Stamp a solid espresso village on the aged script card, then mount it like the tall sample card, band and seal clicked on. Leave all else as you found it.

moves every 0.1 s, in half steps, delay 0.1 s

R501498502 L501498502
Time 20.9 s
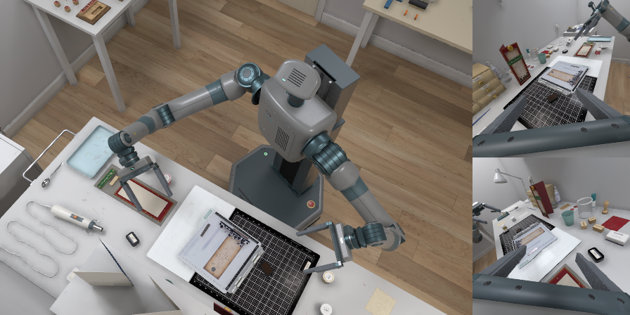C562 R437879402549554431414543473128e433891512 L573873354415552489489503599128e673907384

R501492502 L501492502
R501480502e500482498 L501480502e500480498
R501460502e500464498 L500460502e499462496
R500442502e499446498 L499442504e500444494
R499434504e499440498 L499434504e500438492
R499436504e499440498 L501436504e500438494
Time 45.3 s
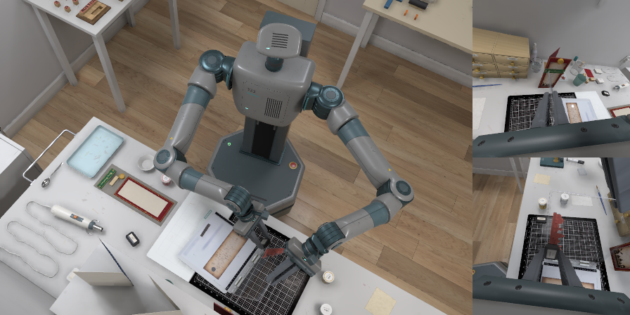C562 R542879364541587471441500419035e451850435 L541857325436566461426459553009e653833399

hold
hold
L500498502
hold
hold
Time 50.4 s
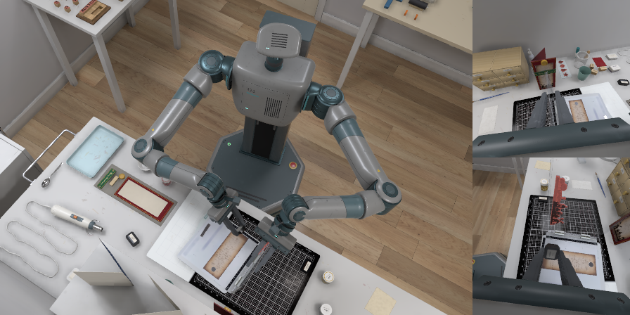C562 R516887382542586469441500419035e427858450 L525852336457572446419496559021e637823392

R377488589 L419502560469500459500e370452476
R377488589501500502500 L411512566469500459512
R377488589 L401528572475500467500
R377490589 L396542577482500475500
R377490587 L396558577
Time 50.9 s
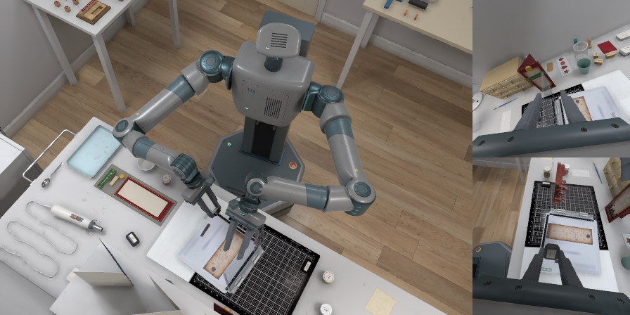C562 R491885399541586469441499419035e407858469 L508854348476569432423529557048e612814387

R379490587 L400572576
R381490588 L408588572500500502500e394546502
R381488586 L415600567503500505503e402560506
R381490586 L423610559e411570509
R387488581 L431618553
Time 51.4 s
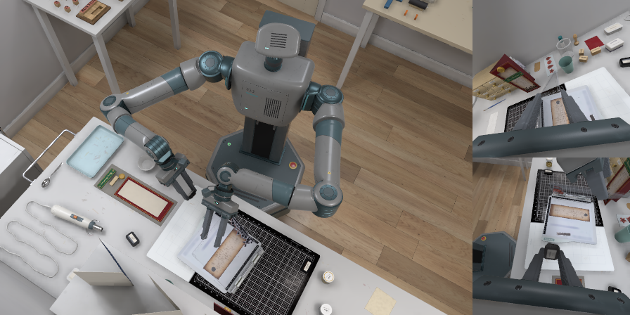C562 R467883416541586470441499419035e391855495 L489871363478568430423532556051e587820387

R417490560 L443626546501500502500
R454494536 L453628540
L468622529
L478608521e463568515
R502498500502500500500 L486588515
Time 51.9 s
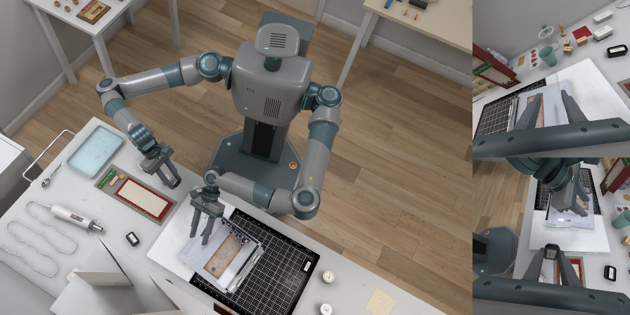C562 R454882425541586470441500419035e385851514 L478895371478569431423531556051e573837389

L491568510
L496546507
L499526504
R504498501 L499514504
L500506502
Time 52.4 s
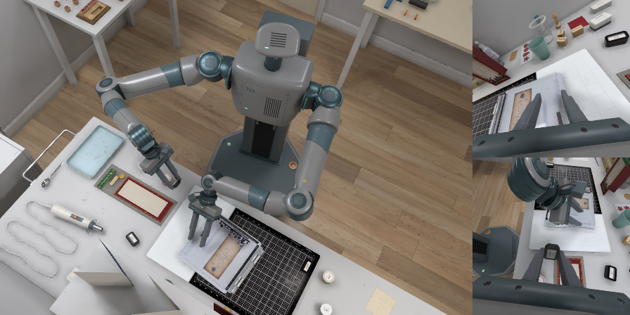C562 R454882425541586471441500419035e385851514 L476907372477569431423531556051e570845391

L500502502
L501500502
L501498502
L501498502
L499496504
hold
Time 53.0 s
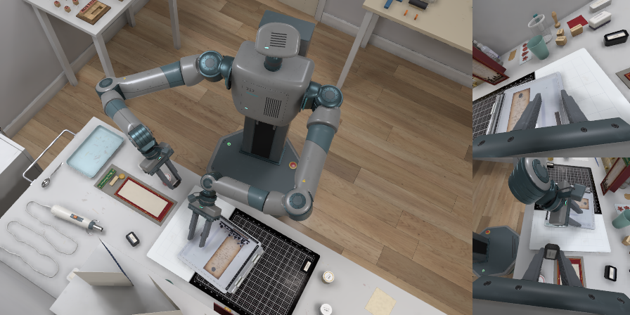C562 R454882425541586471441500419035e385851513 L475908373477569431423531556051e569846392

hold
L499496504
L497482505
L502468507502500500500
L539466510512500503500
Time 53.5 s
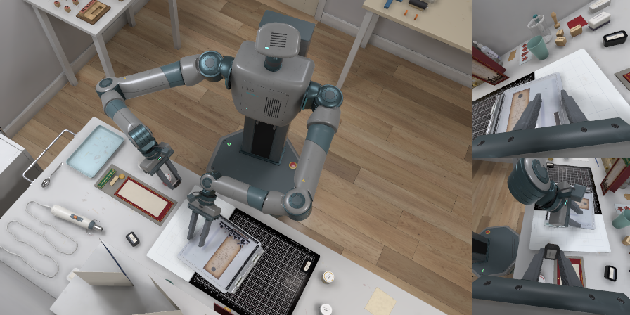C562 R454882425541586471441500419035e385851513 L475908373477569431423531556051e569846392

L584474511523498506494
L621484510531496510500e636488468
L637488512534496511495
L641490513536496511500
L639490514536496511494
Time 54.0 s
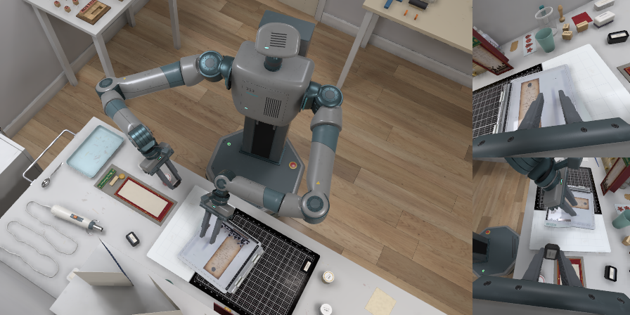C562 R454882425541586471441500419035e385851513 L489903375475576440421520558039e586843387

L629500514534496511500
L614510512531496508496
L581528508521498505500e596514512
L544540505e553520509
L518546502
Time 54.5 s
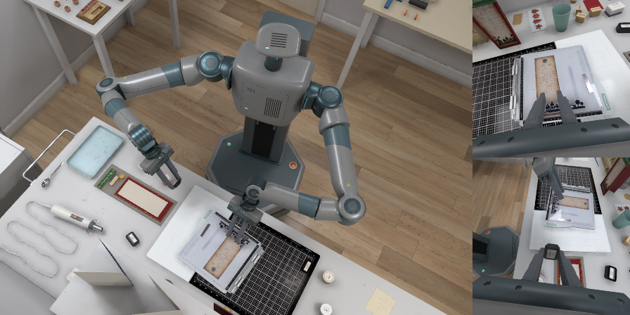C562 R454882425541586471441500419035e385851514 L513903377471586458419502559029e615844387

L506542501
L502534500
L501530502
L501532502
hold
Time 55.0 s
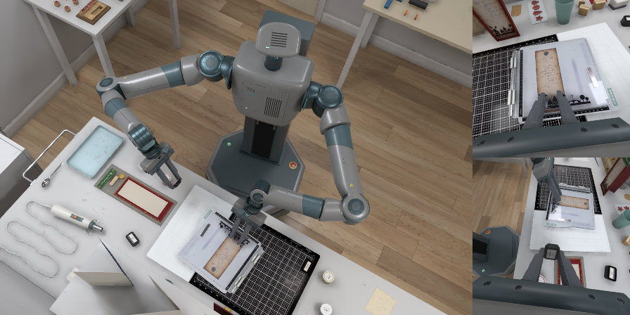C562 R454882425541586471441500419035e385851513 L515909377470586459419500559029e618847388

hold
hold
hold
hold
hold
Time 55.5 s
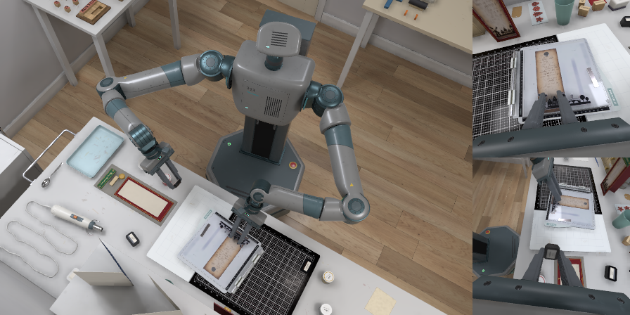C562 R454882425541586471441500419035e385851513 L515909377470585458419500559029e618847388

hold
R503500497
hold
hold
hold
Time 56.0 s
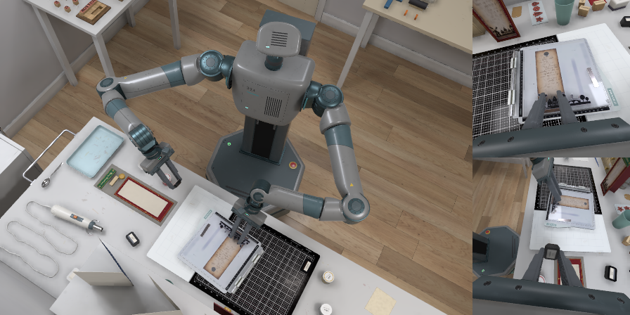C562 R454882425541586471441500419035e385851513 L515909377470585458419500559029e618847388

hold
L502508500
L498484501
L473460499497500495500
L443442496487502495504e421460486
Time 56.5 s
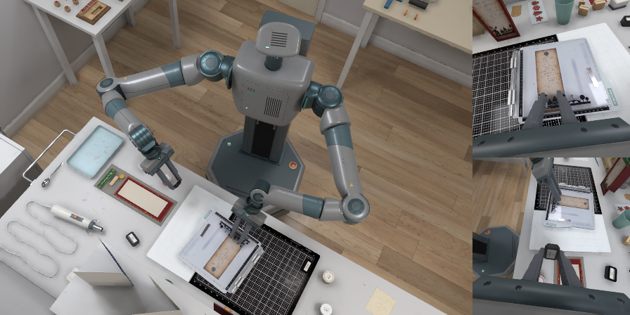C562 R454883424541587471441500419035e385851513 L515909377470586459419500559029e618847388

L408446497475502492500e378466486
R501496504 L382468495468504490505e347476492
L366490493464504489500
L358498489461504490511
L358498491461504490500
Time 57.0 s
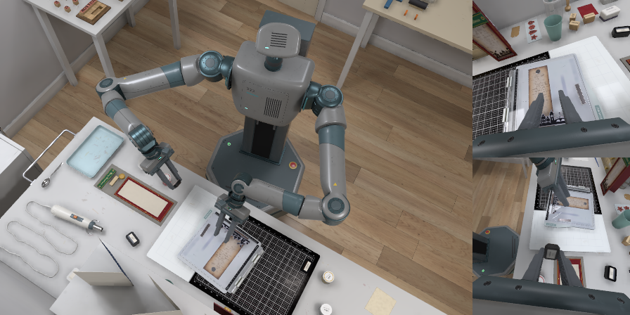C562 R454882425541587471441500419035e385851513 L497902376474581447421513559039e596842386

L364496492463504491500
L402496496473502493500
L445496498482502498500
hold
hold
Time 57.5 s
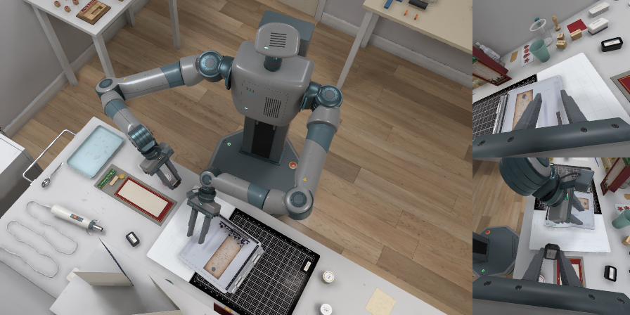C562 R454882425541586471441500419035e385851513 L474902374478570432423531556050e568843392

hold
hold
L502506500
L504512501
L506520500
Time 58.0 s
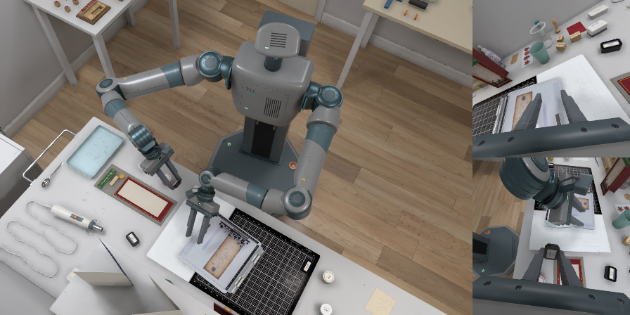C562 R454882424541586471441500419035e385851513 L473902374477568431423531556050e568843392

L509522498
L509522498e502508500
L508522500
L506518500
L506514500
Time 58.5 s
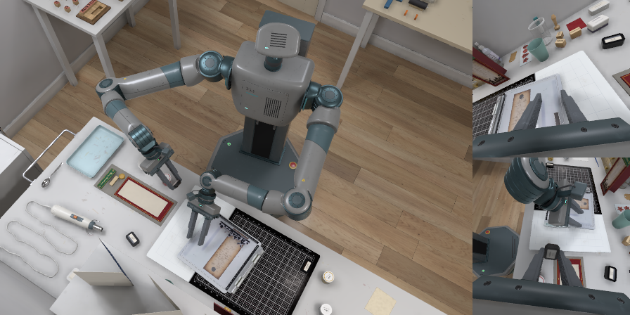C562 R454882424541586471441500419035e385851513 L474906373477568431423531556050e568845392

L507508498
L507502498
L507496498
L507490498
L505480497500500498500
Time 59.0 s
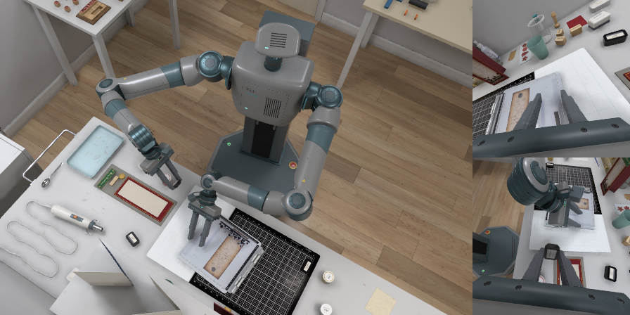C562 R454882424541586471441500419035e385851513 L475908373477568431423531556050e569846392

L504468499499500498500
L505452497496500493500
L507440498492500490500
L509428496489500487500
L512418493487498484500
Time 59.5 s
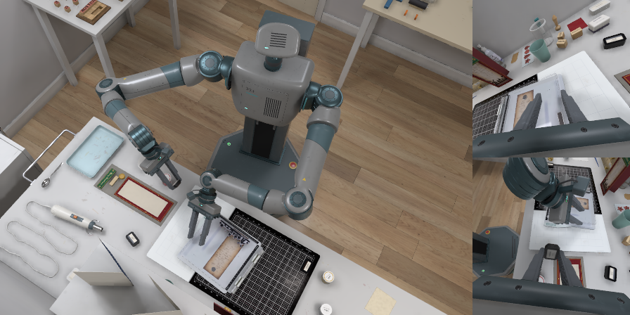C562 R454882424541586471441500419035e385851513 L475902373479568430424534556050e568842391

L519410488487498484500
L525404484487498484500
L533400477
L542398471494500492500
L555396462e550428488
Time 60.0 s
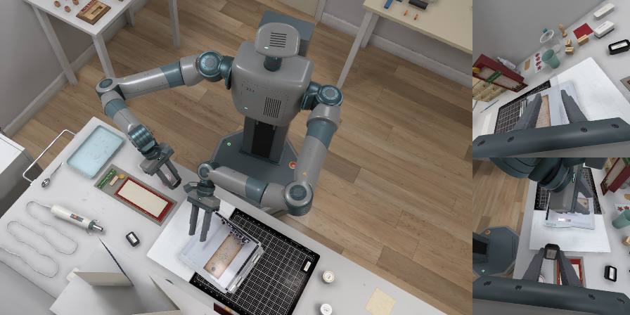C562 R454882425541586471441500419035e385851513 L478886371485565425428545553050e567830391

L565396455
L578398445498498500500
R509498496 L590404438500498502500
R539498475 L598414432504498507500
R577496449 L603424427509498513494
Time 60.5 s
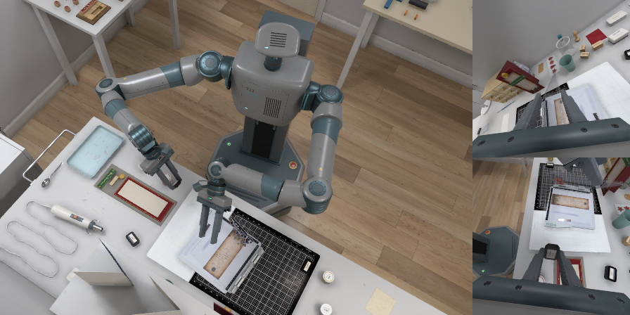C562 R454882424541586471441500419035e385851513 L490866362486564425429546553050e580817388

R609494428 L603438427515500522500
R622492417 L600450430521500530485
R626492416 L594462437524500535500e651518505
R626492416 L586472443527500540486e646528512
R626494418498500500500 L582478444527500540500e636532518
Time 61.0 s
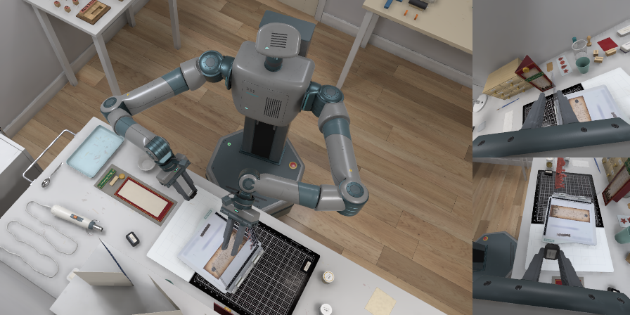C562 R472882411541587471441501419035e393855490 L509854348476569432423529557031e609815387

R626492416 L580486446529500542493
R628494419 L582496444529500542500
R626492416 L583504442530500543500
R626494418 L584512443530500543500
R624492416 L582516444529500542500
